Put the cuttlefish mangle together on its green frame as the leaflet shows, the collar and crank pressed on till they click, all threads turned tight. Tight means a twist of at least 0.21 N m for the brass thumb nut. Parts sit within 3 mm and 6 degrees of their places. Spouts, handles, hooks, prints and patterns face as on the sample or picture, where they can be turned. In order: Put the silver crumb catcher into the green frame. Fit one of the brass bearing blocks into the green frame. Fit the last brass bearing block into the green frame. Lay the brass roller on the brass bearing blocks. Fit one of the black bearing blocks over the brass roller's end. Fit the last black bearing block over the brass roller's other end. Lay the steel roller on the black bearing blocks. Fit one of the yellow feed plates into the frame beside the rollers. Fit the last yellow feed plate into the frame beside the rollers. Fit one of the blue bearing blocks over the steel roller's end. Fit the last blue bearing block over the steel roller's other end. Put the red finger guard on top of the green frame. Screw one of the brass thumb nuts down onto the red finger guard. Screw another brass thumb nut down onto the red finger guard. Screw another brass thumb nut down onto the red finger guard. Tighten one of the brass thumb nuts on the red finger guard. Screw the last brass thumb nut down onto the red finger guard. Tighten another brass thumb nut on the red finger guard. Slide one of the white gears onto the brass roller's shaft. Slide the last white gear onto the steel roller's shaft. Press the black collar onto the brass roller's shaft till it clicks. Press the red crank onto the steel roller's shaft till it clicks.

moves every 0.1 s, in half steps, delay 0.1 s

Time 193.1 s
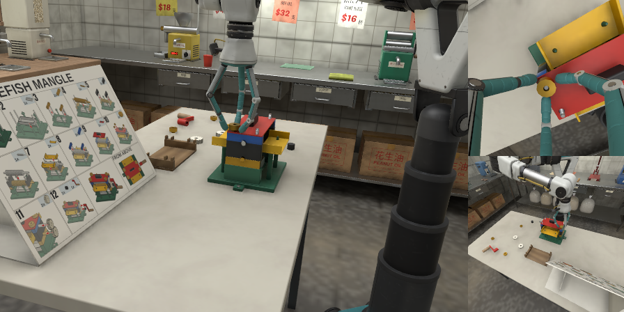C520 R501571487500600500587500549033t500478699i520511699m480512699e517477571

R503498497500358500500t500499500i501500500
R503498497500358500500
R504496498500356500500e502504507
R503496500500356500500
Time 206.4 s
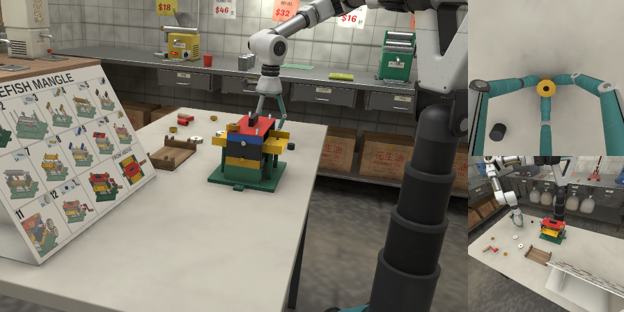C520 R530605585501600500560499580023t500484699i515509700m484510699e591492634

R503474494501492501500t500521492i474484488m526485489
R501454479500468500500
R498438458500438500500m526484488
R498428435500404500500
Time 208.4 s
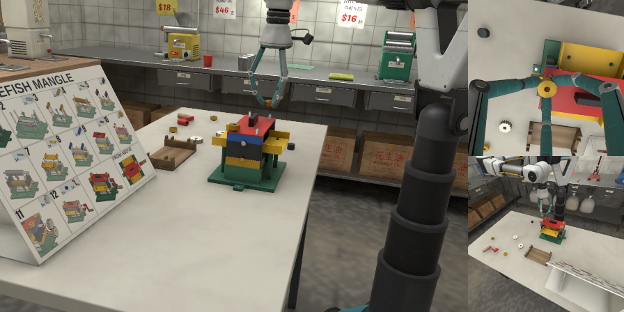C520 R526564522501600501445501416021t500485699i515509699m484510699e540484608

R504506496499494501500t500519494i474483488m526485489
Re504462501
R503498500
Re503460500
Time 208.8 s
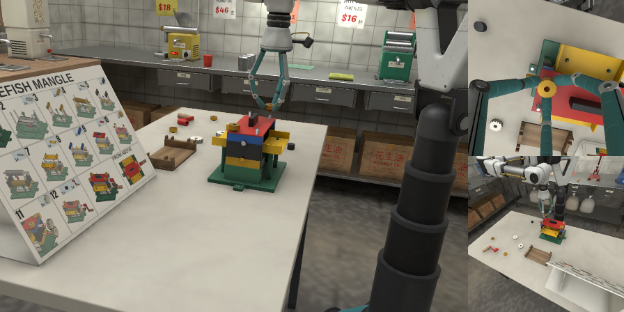C520 R526565522500600500448500415021t500485699i515509699m485510699e540484608

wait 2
R503504500499502501500
R504510501496504502500
R506516500
R506518500
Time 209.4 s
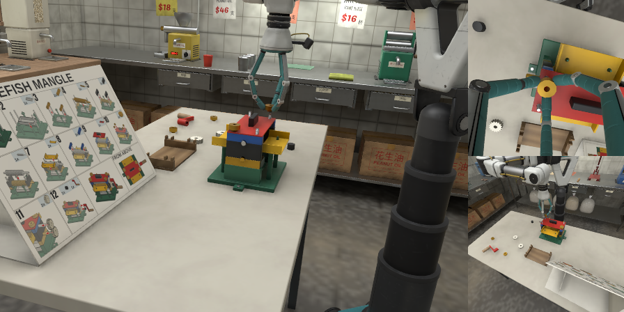C520 R526567522500600499446499416021t500485699i515509699m485510699e541485609

R504518498
R503516497
R503510497
hold
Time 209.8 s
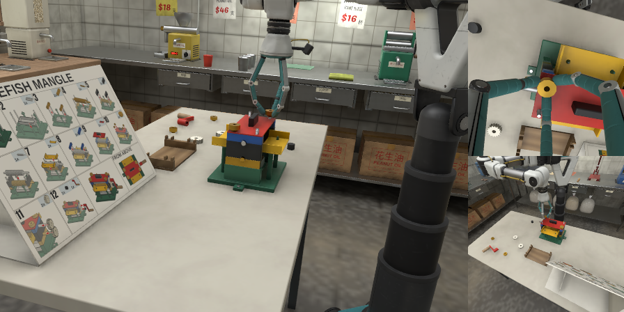C520 R526570522500600498446498416021t500484699i515508699m485510699e541486609

hold
R501502499500548500500i473485488
R503500497500598500500
R504500498500632500500
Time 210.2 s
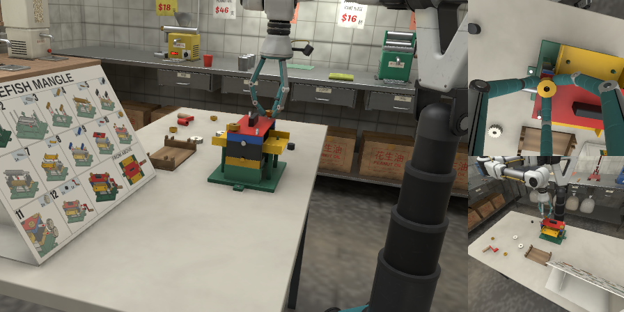C520 R526570522499600498434498425021t500484699i516508699m485510699e541486609

R504500496501642501500e500502503
R504500496501644501500i472486488m524483489
R504500496501644501500
R503500497500644500500e500498500
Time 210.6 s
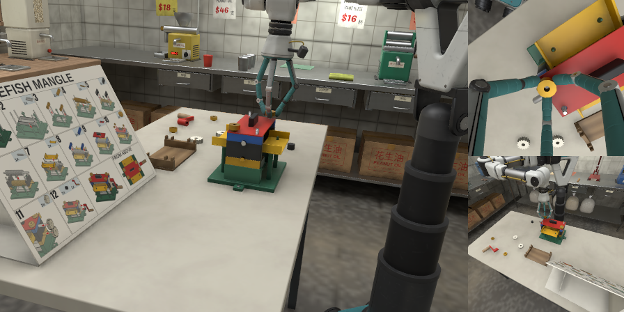C520 R526570521498600500400498501021t500484699i515508699m485510699e540487608

R503500497500644500500
R503498497501644501500
R503498497501642501500
R501498499501642501500
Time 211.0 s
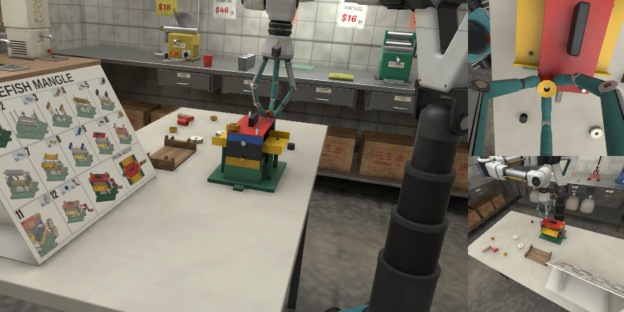C520 R526570521499600502438498578021t500485699i515509699m485510699e538487606

R501498499501642501500e502500504
R501500499501642501500
R501500499501642501500
R501498499500642500500
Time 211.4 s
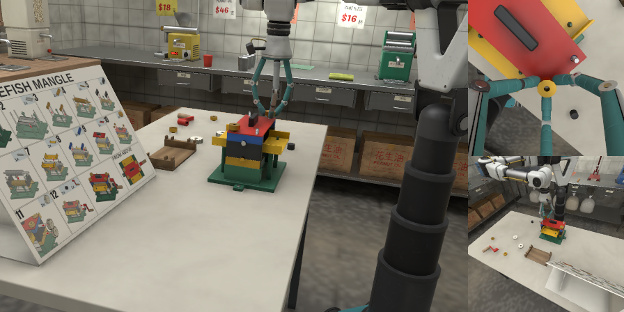C520 R526570521500600503520497598021t500484699i515508699m485510699e537488606

R501498499499642501500
R503500500501642501500e509498511
R503498500501642501500
R503498500501642501500
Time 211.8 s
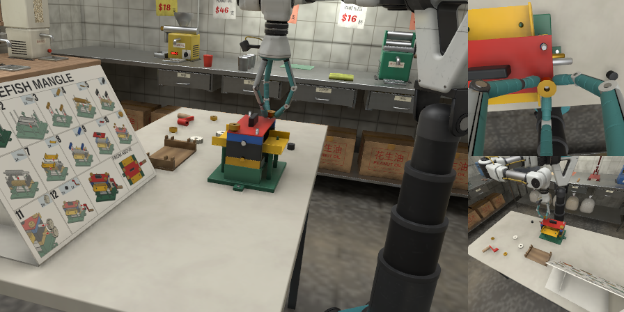C520 R525570521502600502588497547021t500484699i515508699m485509699e538488606

R503500500500642500500
R503500500500642500500
R503498500500642500500
R503498500501642501500e513500512
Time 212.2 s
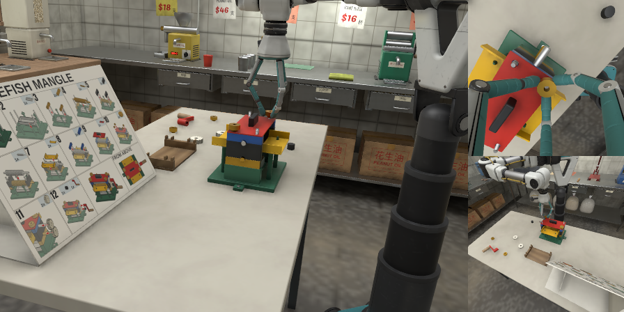C520 R525570522503600500592497462021t500484699i515508699m485509699e540489608

R504498498501642501500
R504500498500642500500
R504500498500636500500
R504498498500594500500e510500510
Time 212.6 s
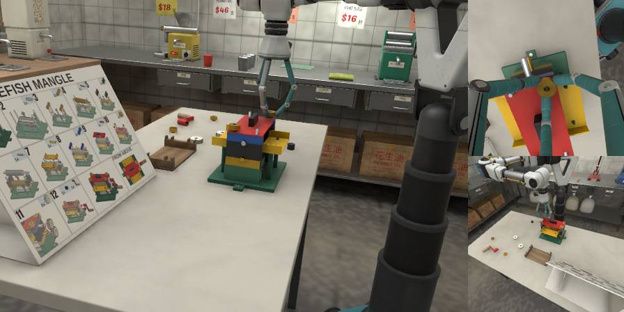C520 R526570522502600498530498405021t500484699i515508699m485509699e541490609

R503498497500548500500
hold
hold
hold
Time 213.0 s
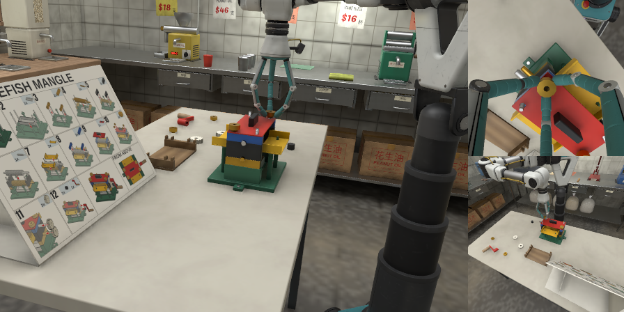C520 R526570522501600498499498400021t500484699i515508699m485509699e541489609

R501500499500494500500t500515495i478490491m519487492
R501498499500484500500t500505499i493496498m506496498
R501498499501466501500t500499500i501500500m500501500
R501498499501446501500t500499500i501500500m499501500
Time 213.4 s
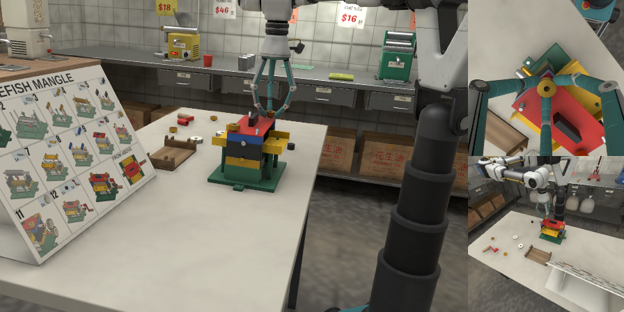C520 R526570522501600498505498400023t500484699i516509700m484509699e541489609

R501498496501414501500t500498500i501500500m499501500
R503496497500388500500t500498500i501500500m498501500e501494501
R503496497501370501500t500496500i503501500m497502500
R503494497501364501500m498501500
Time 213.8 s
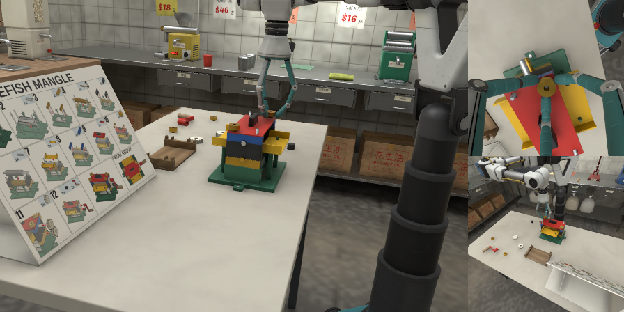C520 R526570522502600499556498417028t500480700i518510700m482511699e540489608

R503494497501364501500t500497500
R504496498500364500500e503492503
R504496498499364501500
R504496498499364501500
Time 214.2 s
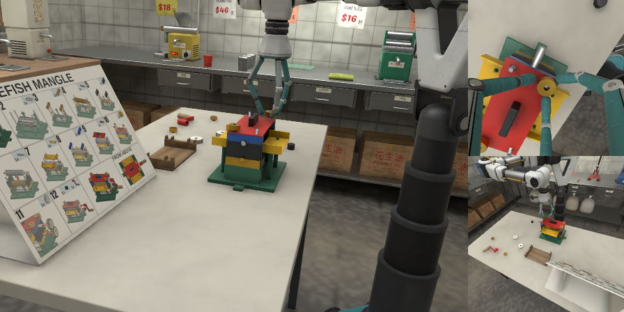C520 R526570522501600501599499487033t500477700i520512700m480511699e539488608

R503496497499364501500
R503498497500364500500
R503498497500362500500e506496508
R503498497500362500500
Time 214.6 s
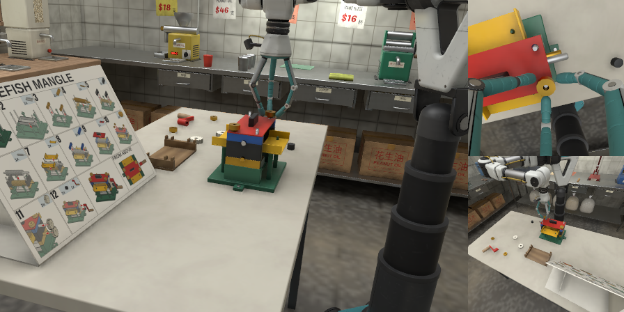C520 R526569521500600500575499566033t500477700i520512700m480511699e539488608

R503496497500364500500
R504498498500364500500
R504498498500364500500e506494505
R504498498500362500500
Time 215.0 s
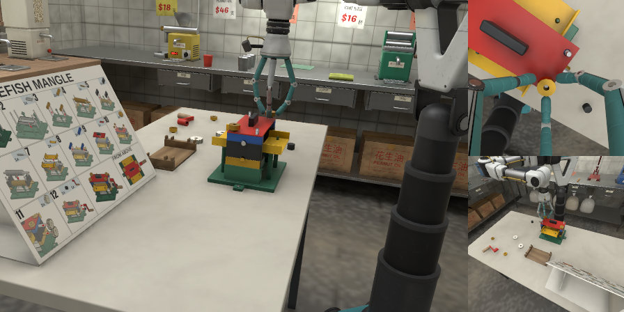C520 R526569521500600501500499600033t500477700i520512700m480511699e539488607

R504498498499364499500
R504498498499364499500
R503498500500364500500
R501498499500362500500e504492504
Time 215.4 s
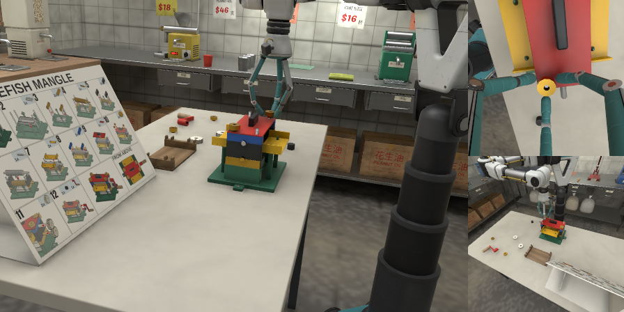C520 R526569521500600500425500567033t500477700i520512700m480511699e540487608

R501498499500362500500
R501496499500364500500
R503498500500364500500
R503498500500372500500
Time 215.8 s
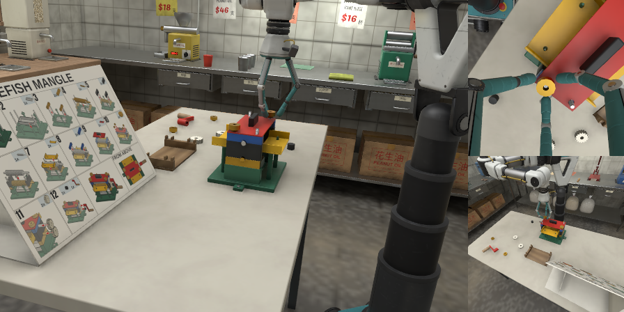C520 R526569521500600500401500488033t500477700i520512700m480511699e540486608

R504498498500410500500
hold
R504498498500486500500
hold
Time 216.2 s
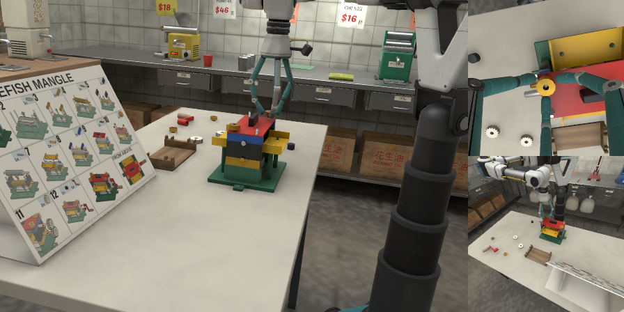C520 R526569521500600500419500442033t500477700i520512700m480511699e540487608

hold
R501498499500504500500t500503500i497498499m502499500
R501498499500508500500t500505500i495497499m504498500
R501498499500512500500t500505500i495497500
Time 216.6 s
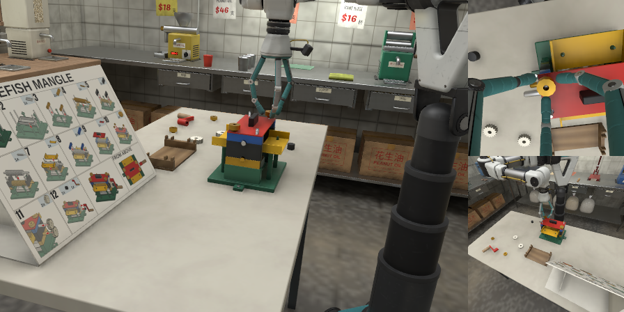C520 R526569521500600500418500442030t500479700i518511699m481511699e540487608

R504498498501516501500t500505500i496498500m504498500
R504498498501532501500t500503499i497498499m503498499
R503498497500554500500t500508497i489494496m510494496e504494504
R503498497500586500500t500513495i482490493m516489493
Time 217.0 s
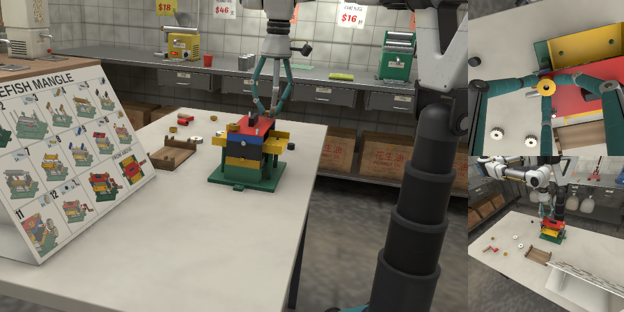C520 R526569522500600500411500454024t500482700i516509700m484510699e539487608

R503496497500614500500t500514495i481490493m517489493
R503496497500630500500i482491493m516489494
R503496497500636500500
R503496497501638501500
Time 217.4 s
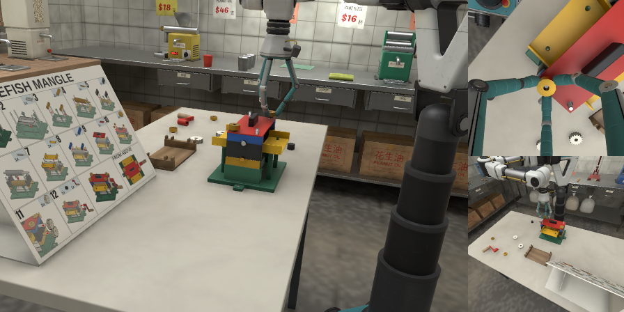C520 R526570521500600500402500522022t500483699i515509699m485510699e539487608

R503496497501638501500t500512496e505496507
R503496497501638501500
R501496499500638500500
R503498500500638500500
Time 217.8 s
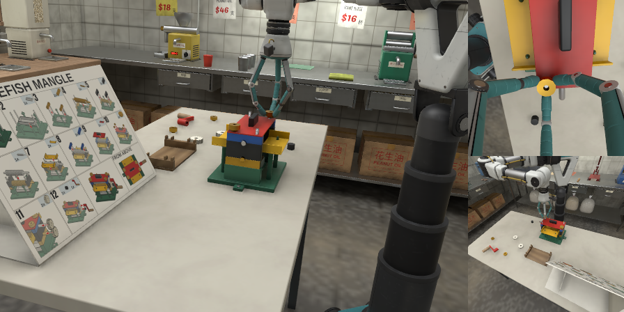C520 R526570521500600501452500588022t500483699i515509699m485510699e539487607

R503496500500638500500
R503496497501636501500e506498508
R503496497501636501500
R503496497501638501500
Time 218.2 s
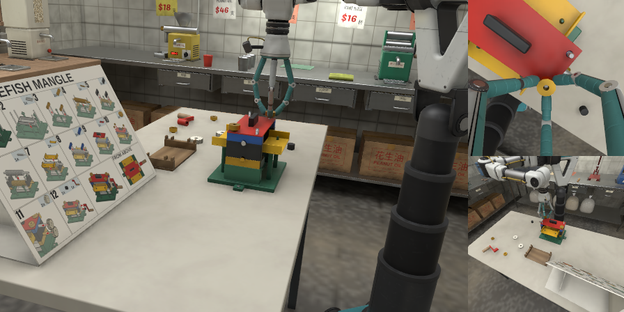C520 R526570521501600500534500594022t500483699i515509699m485509699e539487607

R503498497501638501500
R503498500501638501500
R503496500501638501500i481492493e507498510
R503496500500638500500
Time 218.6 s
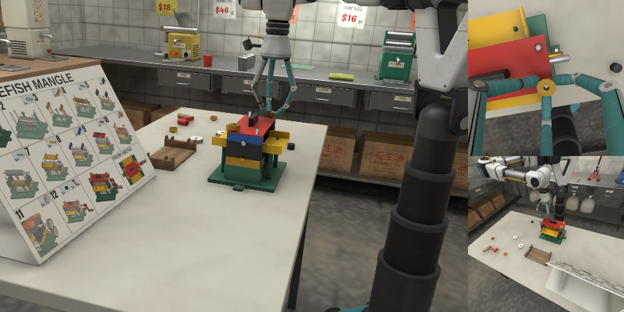C520 R526570521500600501593499536022t500483699i515509699m485510699e539488608

R504496498500638500500
R504498498501638501500
R503496497501638501500
R503496497501636501500e506502505
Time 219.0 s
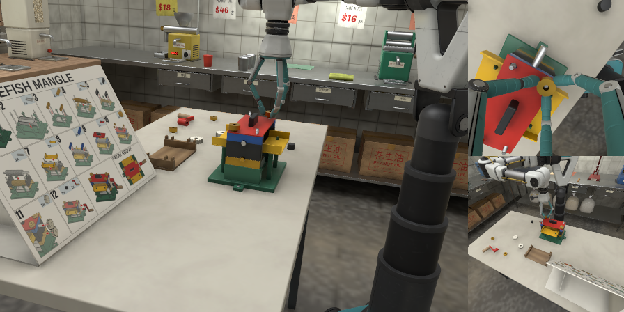C520 R526570522500600500588500453022t500483699i515509699m485509699e539489608

R504496498500636500500
R504496498501638501500
R503498497501630501500e506500508
R503498497501590501500
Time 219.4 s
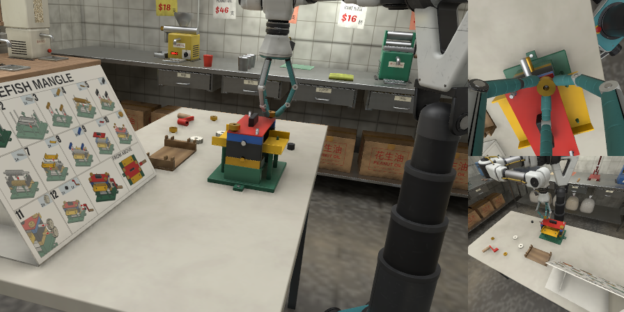C520 R526570522500600501524500403022t500483699i515509699m485509699e540490608

R501496499500546500500
hold
hold
hold
